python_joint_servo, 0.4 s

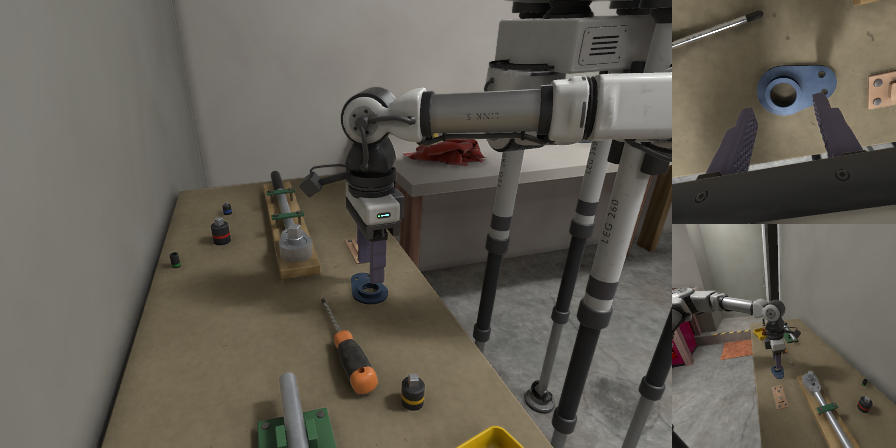R joints -87 104 85 124 76 86 -33, 601 159 53, 0 0 -100, -6 -100 0, 52. Torso joints 583. Camera 799 677 392, -24 -87 -44, -96 29 -4
arm.servo_j([-1.523, 1.816, 1.489, 2.164, 1.328, 1.499, -0.578])
arm.gripper.move(0.052)
torso.move(0.583)

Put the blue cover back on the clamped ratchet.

arm.servo_j([-1.520, 1.813, 1.499, 2.166, 1.336, 1.494, -0.590])
